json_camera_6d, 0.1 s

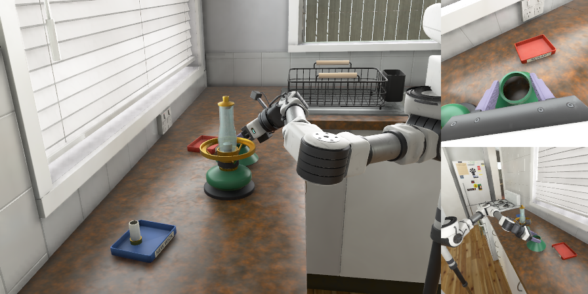R 46 -21 1277, -69 41 59, 49 -33 80, 63. Base. Camera 513, -4 -93 -36
{"arm": {"position": [0.046, -0.021, 1.277], "rotation": [-0.530, -0.847, -0.028, 0.491, -0.334, 0.805], "gripper": 0.063}, "base": [0.000, 0.000, 0.000]}

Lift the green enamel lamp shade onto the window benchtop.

{"arm": {"position": [0.047, -0.010, 1.281], "rotation": [-0.531, -0.847, -0.028, 0.490, -0.334, 0.805], "gripper": 0.061}, "base": [0.000, 0.000, 0.000]}
